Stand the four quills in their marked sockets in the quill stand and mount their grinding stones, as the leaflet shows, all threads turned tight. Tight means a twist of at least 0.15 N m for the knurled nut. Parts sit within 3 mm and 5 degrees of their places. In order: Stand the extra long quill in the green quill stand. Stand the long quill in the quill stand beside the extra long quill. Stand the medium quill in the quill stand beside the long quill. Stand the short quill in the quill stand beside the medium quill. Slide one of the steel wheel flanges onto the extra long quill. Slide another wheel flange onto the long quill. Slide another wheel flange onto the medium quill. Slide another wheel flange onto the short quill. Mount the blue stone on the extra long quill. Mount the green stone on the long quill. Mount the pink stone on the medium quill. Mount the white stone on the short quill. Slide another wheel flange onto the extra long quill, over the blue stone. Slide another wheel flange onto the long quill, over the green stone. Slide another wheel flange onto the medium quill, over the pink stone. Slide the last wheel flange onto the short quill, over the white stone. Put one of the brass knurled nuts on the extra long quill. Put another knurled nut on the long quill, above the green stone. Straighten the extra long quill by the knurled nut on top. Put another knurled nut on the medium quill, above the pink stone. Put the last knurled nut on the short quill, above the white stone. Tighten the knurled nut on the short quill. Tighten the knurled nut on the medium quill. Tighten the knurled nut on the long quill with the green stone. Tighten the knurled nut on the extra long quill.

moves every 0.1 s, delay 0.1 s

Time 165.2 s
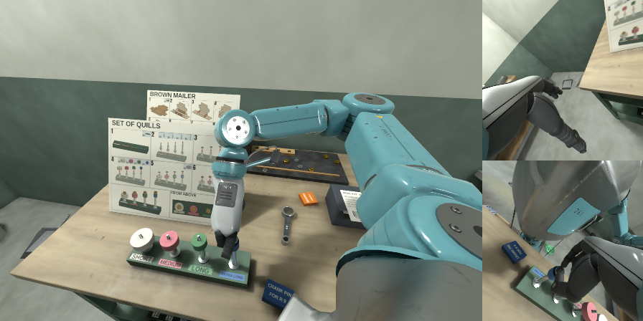C536 R495587299500600500482500402006t518531607i518560609m506545563e564539342 L383576259500600500572500430096t515512623i521394624m504394625e390572185 E454536

R500501500
hold
hold
R500499500t499503498i501495498
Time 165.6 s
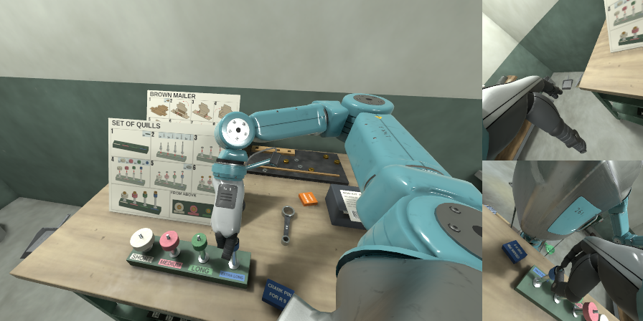C536 R495587299500600500482500402006t518531607i518560609m506545563e564539342 L383576259500600500572500430096t515512623i521394624m504394625e390572185 E454536

R500498500t500501500i500499500
R500497500t500499500i500501500
R500494500t501498500i500502500
R500482501t500497500i500503500
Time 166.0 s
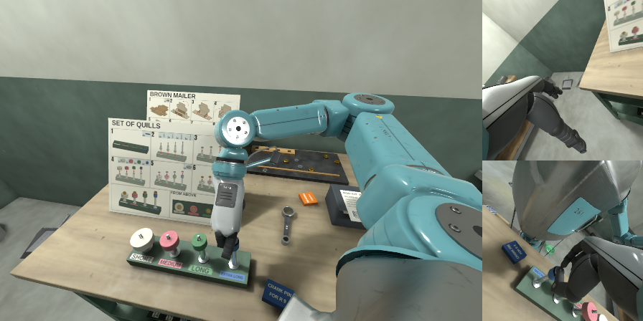C536 R495586299500600500482500402007t518531607i518560609m506545563e564539342 L383576259500600500572500430096t515512623i521394624m504394625e390572185 E454536

R501471504t499493499i499508499m500499505
R506471516t499495499m500498507
R513479530m500498507
R517492541m500500506e520499493
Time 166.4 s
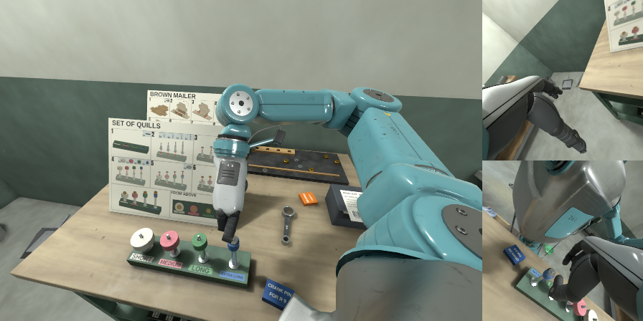C536 R497575306499600500482500402016t517525606i517568608m506542569e568536341 L383576259500600500572500430096t515512623i521394624m504394625e390572185 E454536

R519503547500502499500m500501504
R520511549500510499500m500501503
R520514549500519499500
R520515549501525499500
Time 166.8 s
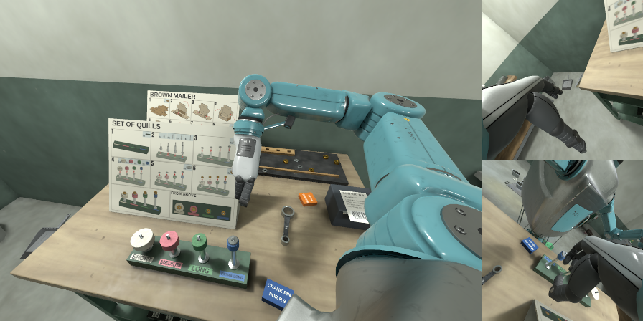C536 R505578326500600499468499405017t517525606i517569608m506543574e578539337 L383576259500600500572500430096t515512623i521394624m504394625e390573185 E454536

R521515549501527500500
R522515549501527500500
R524514548501527499500
R524514547501527499500
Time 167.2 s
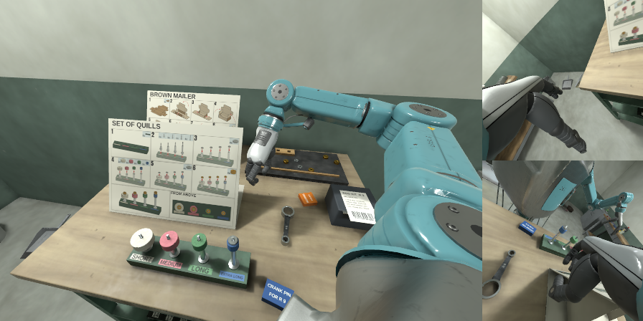C536 R515584347500600499434500425017t517525606i517569608m506543574e587541331 L383576259500600500572500430096t515512623i521394624m504394625e390573185 E454536

R525514546501527500500
R527514545501527500500
R528514544501527500500
R529514543501527500500
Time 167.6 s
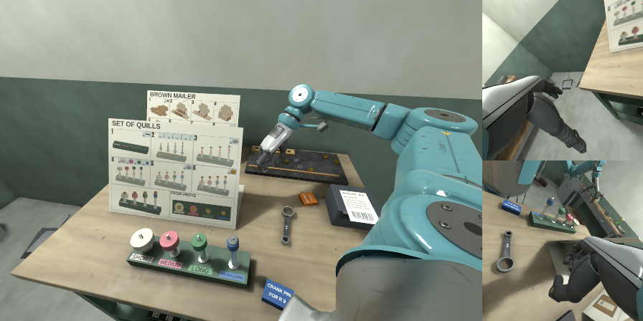C536 R526590367500600500410500457017t517525606i517569608m506543574e592542327 L383576259500600500572500430096t515512623i521394624m504394625e390573185 E454536

R530514543500527500500
R531514542500527500500
R532514542501527499500
R533514541501527499500
